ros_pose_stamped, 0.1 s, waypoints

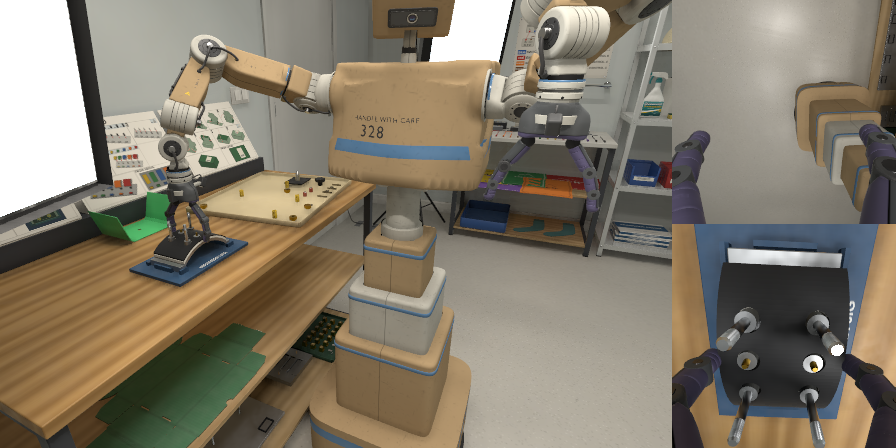R 381 -474 77, -1 0 -100, 0 100 0, 102, tips 0 -62 146, 0 57 146. L 388 332 286, 0 0 -100, 0 -100 0, 126, tips 0 75 146, 0 -74 147. Base. Camera 1056 301 485, -83 -41 -38, -44 90 -2
right_pose: {position: {x: 0.3808, y: -0.4743, z: 0.0766}, orientation: {x: 0.002, y: -1.000, z: 0.001, w: 0.003}}
right_gripper: {position: 0.1017}
right_thumb: {thumb_x: 0.0000, thumb_y: -0.0616, thumb_z: 0.1461}
right_index: {index_x: 0.0000, index_y: 0.0567, index_z: 0.1462}
left_pose: {position: {x: 0.3878, y: 0.3320, z: 0.2855}, orientation: {x: 1.000, y: 0.000, z: -0.001, w: 0.000}}
left_gripper: {position: 0.1261}
left_thumb: {thumb_x: 0.0000, thumb_y: 0.0746, thumb_z: 0.1460}
left_index: {index_x: 0.0000, index_y: -0.0740, index_z: 0.1466}
base: {forward: 0.0000, left: 0.0000, turn_left: 0.000}

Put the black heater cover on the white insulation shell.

right_pose: {position: {x: 0.3810, y: -0.4743, z: 0.0767}, orientation: {x: 0.002, y: -1.000, z: -0.002, w: 0.006}}
right_gripper: {position: 0.0882}
right_thumb: {thumb_x: 0.0000, thumb_y: -0.0625, thumb_z: 0.1461}
right_index: {index_x: 0.0000, index_y: 0.0567, index_z: 0.1472}
left_pose: {position: {x: 0.3878, y: 0.3314, z: 0.2855}, orientation: {x: 1.000, y: 0.000, z: -0.001, w: 0.001}}
base: {forward: 0.0006, left: 0.0000, turn_left: 0.000}
